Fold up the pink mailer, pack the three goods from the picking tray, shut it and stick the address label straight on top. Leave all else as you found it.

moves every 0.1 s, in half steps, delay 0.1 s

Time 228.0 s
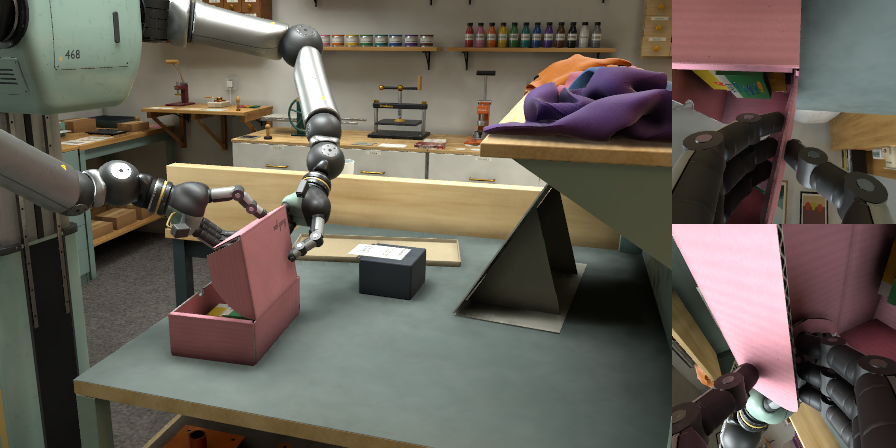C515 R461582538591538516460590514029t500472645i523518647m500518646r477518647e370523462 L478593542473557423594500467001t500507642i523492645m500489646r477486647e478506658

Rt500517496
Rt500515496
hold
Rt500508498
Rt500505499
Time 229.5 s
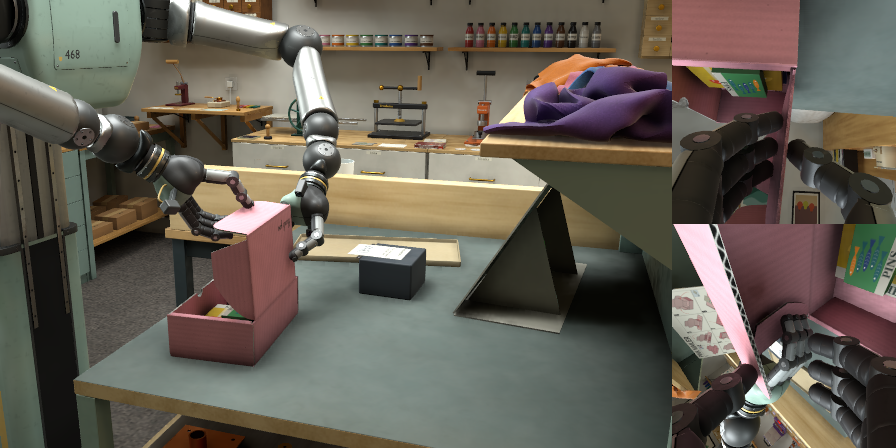C515 R455573535570565529429568518044t500466645i523528647m500528646r477528647e367492454 L478593542476557421596500471006t500511643i523490646m500487646r477485647e478506660

R519432469515500566500t500503500 L498498506500492500500t500513501i500489500m500488500r500491499
R531438465517500563500t500505500 L498494520t500519501i500487500m500487500r500487498
R546452468523498555500t500505500e561450527 L498490538i500488500m500489500r500486498
R558468472529498546500e569474533 L501488552t500509501i500492501m500494501r500489499
R563478473532498541500 L500488560r500496500
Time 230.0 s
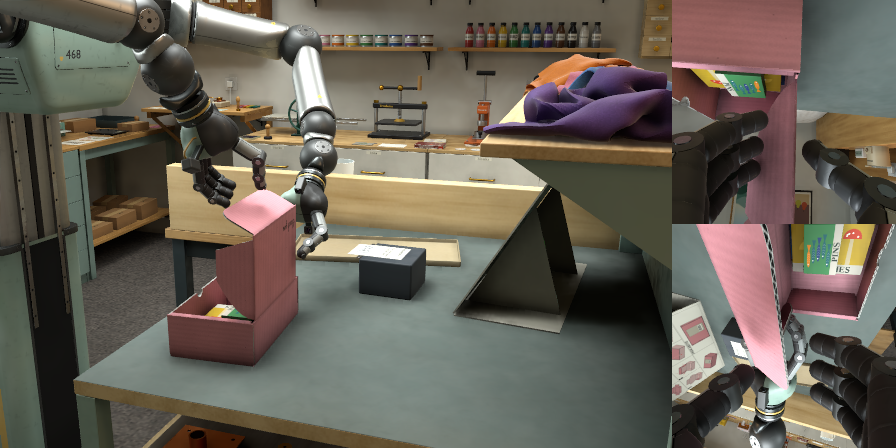C515 R463560527529584545405519526042t500468645i523529647m500528646r477528647e381475460 L478591547480557421597500475037t500528644i523475646m500473646r477470646e476504667

R565482472533498540500 L496486573r500502501
R560482476531498533500 L503482573t500499500i500501500m500502500r500500501
R535488488518498520500i500499500 L548492543506500499500t500495500i500505500m500506500r500503501
R511494495507500507500 L590506503511500498500r500504500e518484456
L586514462512502496500i500505500m500506500r500505500
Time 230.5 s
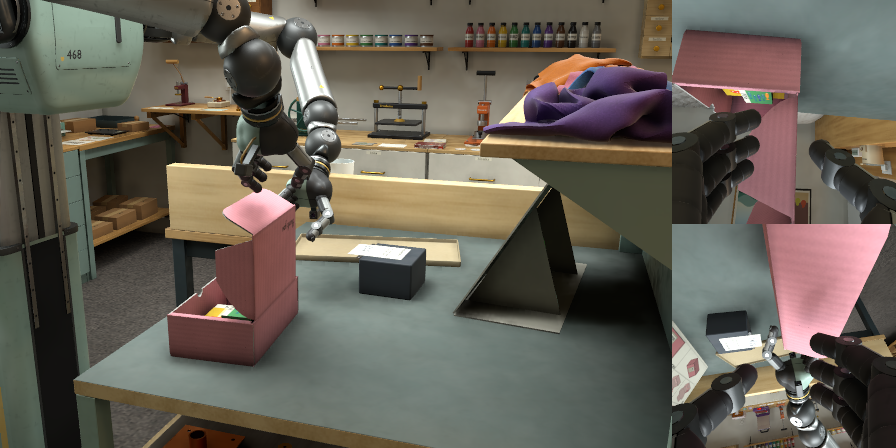C515 R477556522505576565404486525041t500469645i523529647m500528646r477528647e396477469 L486589562480559422597500476036t500528645i523475647m500475647r477469647e475500674

L556526436509502497500t500496500i500505500m500506500r500505500
L522536415t500496500i500505500m500506500r500505500
L495544405t500496500i500505500m500506500r500505500
L485546398501498498500t500496500i500505500m500506500r500505500
R498498503 L483546401t500496500i500505500m500506500r500505500
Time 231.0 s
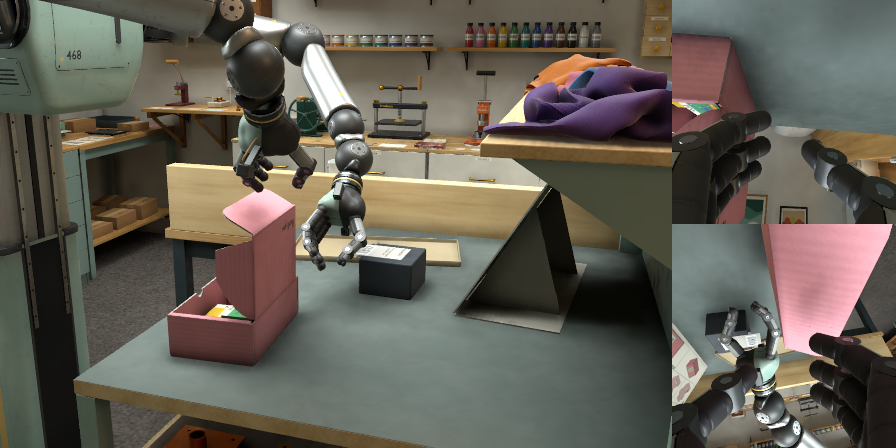C515 R477557521506576565404486525041t500469645i523529647m500528646r477528647e396477468 L495599542480564425597500474022t500522645i523482647m500483647r477476647e478508650

L481544412t500496500i500505500m500506499r500505500
L478542426t500496500i500505500m500506499r500505500
L475542441t500496500i500505500m500506500r500505500
L474538453t500496500i500505500r500505500
L478524475t500496500i500505500m500505500r500505500
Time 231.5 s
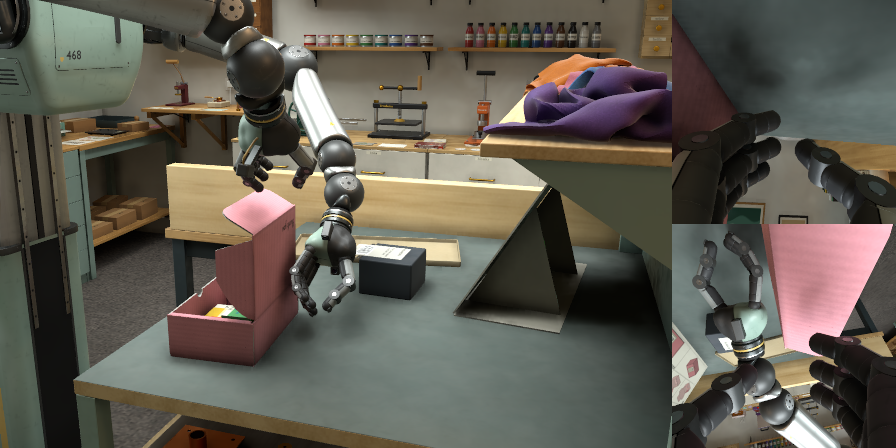C515 R477557521506576565404486525041t500469645i523529647m500528646r477528647e396477468 L490611521480564426597500475008t500517645i523489647m500491647r477483647e473520630

L483510496t500496500i500506500r500505500
L487506505t500496500r500505500
L485504507t500496500r500505500
Lt500496500r500505500
Lt500496500r500505500
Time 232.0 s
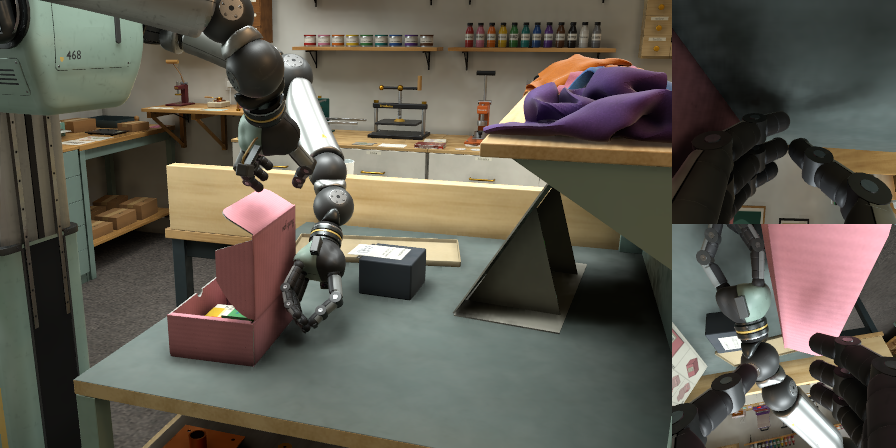C515 R477557521506576565404486525041t500469645i523529647m500528646r477528647e396477468 L486614519481564426597500475000t500512645i523496647m500495647r477491647e473521630

Lt500495500r500505500
Lt500495500
Lt500497499i500502499m500503499r500502499
Lt500497498r500501499
R498498503 Lt500497498r500501499
R498498506
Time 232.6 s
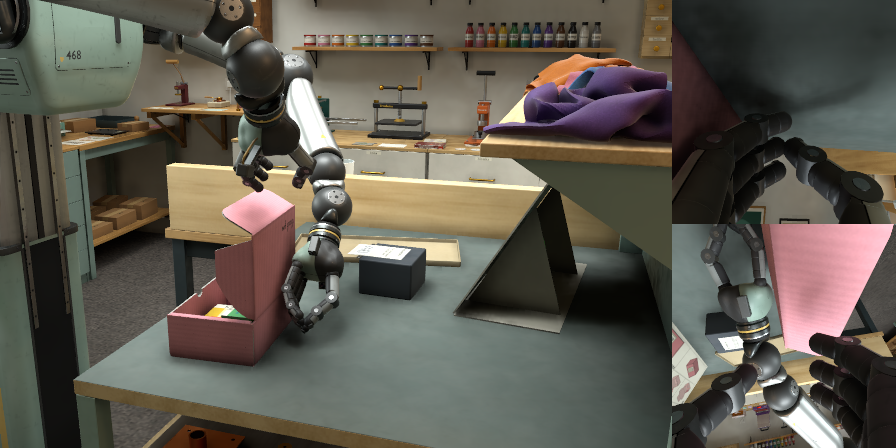C515 R477557521506576565404486525041t500469645i523529647m500528646r477528647e396477468 L486615519481564426597500475000t500509645i523497646m500494647r477496646e473521630

hold
hold
hold
R494526501
R490552500t500501500i500498500m500499500r500498500
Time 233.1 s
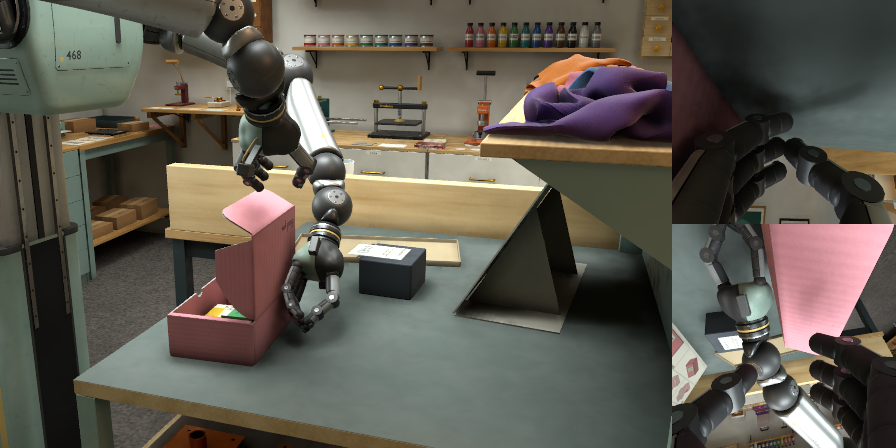C515 R477557522506576565404486525041t500469645i523529647m500528646r477528647e396478468 L486614519481564426597500475000t500508645i523497646m500494647r477496646e473521630

R483556503t500504500i500496500m500496500r500496500
R479546505t500500501i500499500m500500501r500499500
R478544507t500506499i500497499m500497500r500497499
R478546507t500507498i500496499m500496499r500496499
R471544507t500507498m500496499r500497499
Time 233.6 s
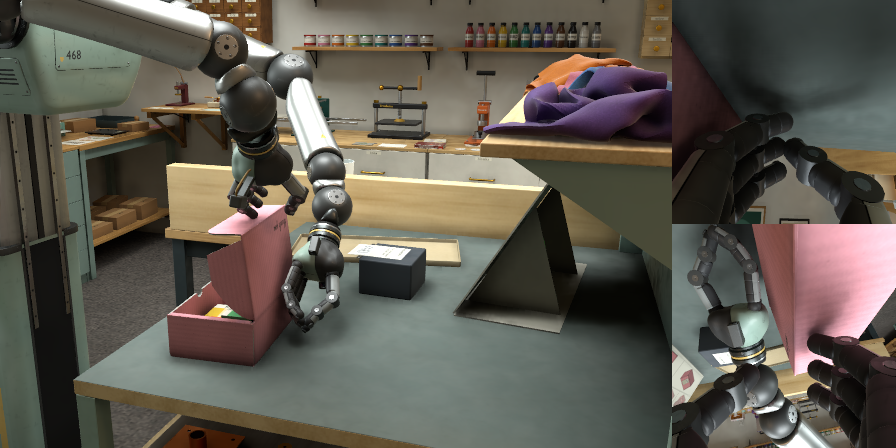C515 R472570523506576565404486525036t500472645i523528646m500526647r477525646e395485467 L486614519481564426597500475000t500508645i523497646m500494647r477496646e473521630

R464540510t500499501i500497501m500501500r500501501
R459528511
R455528513t500494502i500497501m500504501r500504501
R455532513i500497500m500504500r500504500e476514486
R458538512t500497500e481516489
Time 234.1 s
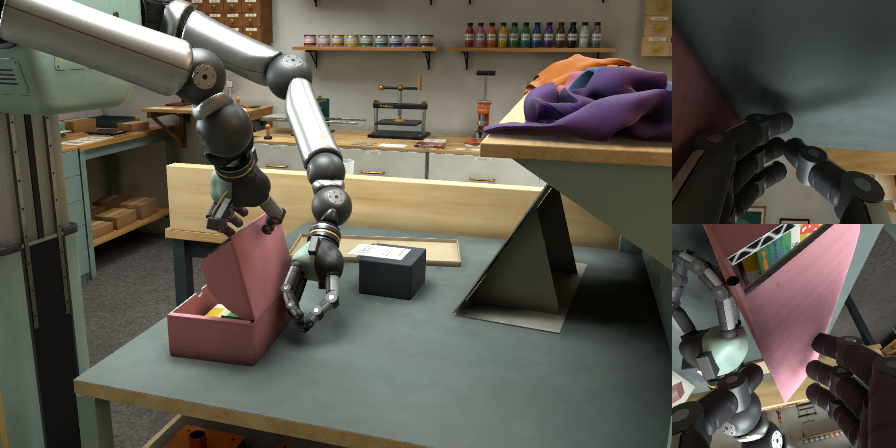C515 R462578525505576565404485525036t500473645i523530647m500526647r477526647e389489463 L486614519481564426597500475000t500508645i523497646m500494647r477496646e473521630

R460544512499500494500i500497500e482520488
R463546511498500489500i500496500
R470546508495500482500t500499500i500495500
R473548508494500477500i500494499
R477544509494500474500
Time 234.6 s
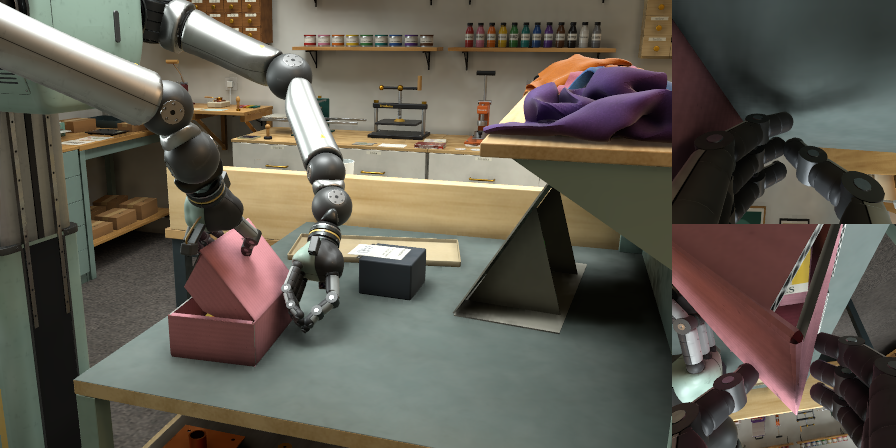C515 R452590528512577563403495525041t500470645i523532647m500529646r477528647e381495459 L486615519481564426597500475000t500508645i523497646m500494647r477496646e473521630

R481540506493500478500i500492499
R491526503496500488500m500499500
Ri500491498
Rm500498500
Ri500490498
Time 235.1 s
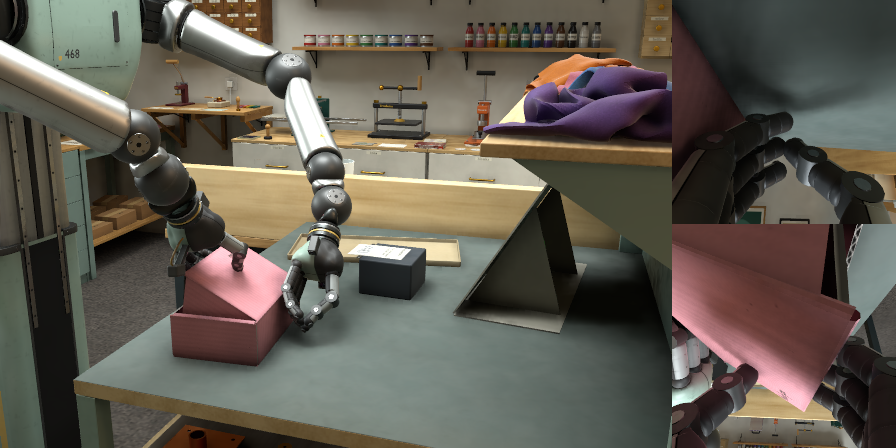C515 R449596529522576561403508525043t500470645i523531647m500530646r477528647e376498457 L486614519481564426597500475000t500509645i523497646m500494647r477496646e473521630

Ri500490498m500497500
hold
R499502502i500489497
R491510506500500500500t500501500 Lm500503499
R482514509498498499500i500489497
R472510510497498493500t500503500m500498500
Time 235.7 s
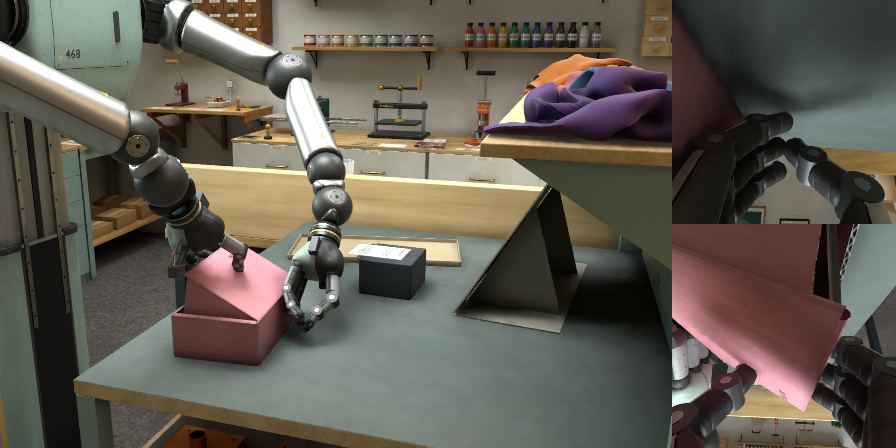C515 R448597529523576561404509525043t500467645i523528646m500528647r477528647e375499457 L486615519481564426597500475000t500509645i523497646m500494647r477496646e473521630

R464504510497498491500t500503499i500495499 Lm500503499
R460502509497498493500t500507499i500499500m500498500r500498500
R465504508t500509498i500501500m500498499r500497499 Lt500498499
R477514506501500506500m500498499
R487522505504500512500r500497500
